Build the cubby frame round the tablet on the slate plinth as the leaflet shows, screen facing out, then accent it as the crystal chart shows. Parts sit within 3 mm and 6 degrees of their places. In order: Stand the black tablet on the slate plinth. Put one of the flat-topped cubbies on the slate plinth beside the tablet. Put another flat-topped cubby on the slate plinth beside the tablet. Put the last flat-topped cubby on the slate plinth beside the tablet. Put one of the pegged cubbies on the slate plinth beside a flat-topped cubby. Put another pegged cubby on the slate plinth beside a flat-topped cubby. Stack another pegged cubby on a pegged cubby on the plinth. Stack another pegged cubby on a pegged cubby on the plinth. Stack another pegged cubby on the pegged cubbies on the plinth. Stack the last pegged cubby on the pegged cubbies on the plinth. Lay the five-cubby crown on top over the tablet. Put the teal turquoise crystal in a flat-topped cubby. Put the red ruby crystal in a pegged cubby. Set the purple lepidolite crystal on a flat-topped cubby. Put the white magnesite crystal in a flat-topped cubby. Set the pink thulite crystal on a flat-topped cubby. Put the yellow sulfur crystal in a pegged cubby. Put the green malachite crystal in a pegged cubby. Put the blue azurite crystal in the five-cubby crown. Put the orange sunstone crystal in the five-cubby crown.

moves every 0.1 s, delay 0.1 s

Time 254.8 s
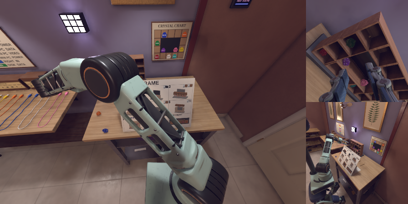C548 R415594382527547584531413539041e474537296

R504508463492531515500
R504508464494531515500
R503509464497531515500
R503510465499530516504
R504511466500530516500
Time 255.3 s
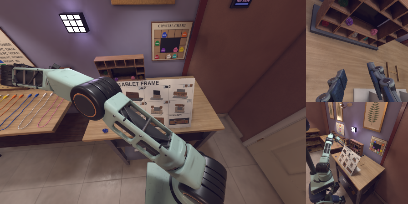C549 R417598362550567554571432518044e464551295

R504511466502531516500
R503512466504531516500e504497505
R503513466505530515500e510488506
R503514468507530515500
R502515468508530514503
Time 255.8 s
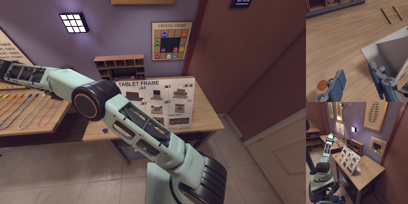C549 R418604345552579532585455474047e466549296

R502516469510531513500
R502517470511531512500
R502519469512530510500
R502521469513529508500
R502524471511524506500
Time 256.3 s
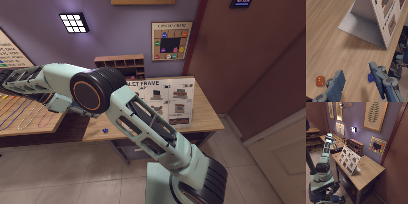C549 R419615326547586520559486421051e471538293

R502524474509518505500
R501520481505511503500
R501514488502506501500
R501507494
R500502498
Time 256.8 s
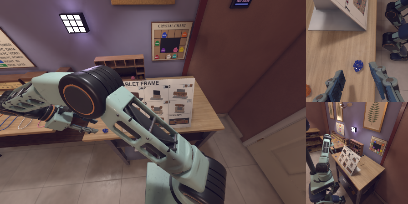C549 R421625316547586519538500408051e471537289

hold
hold
R501505503500508500500
R503511505500515500500e496513512
R504517508500518500500
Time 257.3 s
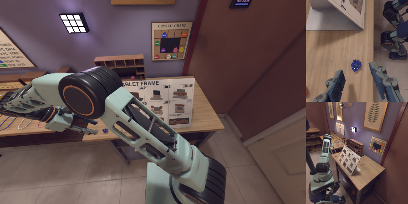C548 R421627316548586515531500405051e469540292

R505519507500519500500
R506521506500515500500
R507522504500510500500
R507519502
R506515501
